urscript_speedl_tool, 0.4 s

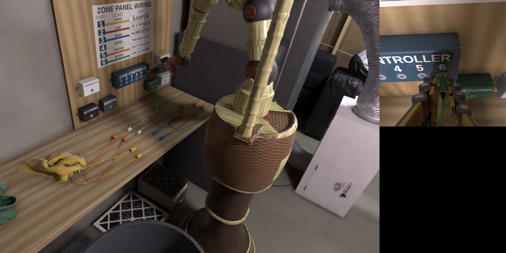R -158 665 1458, -66 60 46, 57 0 82, 13. Base. Camera 1738, 7 58 82, 99 -12 0

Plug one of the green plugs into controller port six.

speedl(in_tool([0.006, 0.000, 0.010, 0.00, 0.11, 0.00]), a=5)
rq_move(255)
set_base([0.000, 0.000, 0.000])
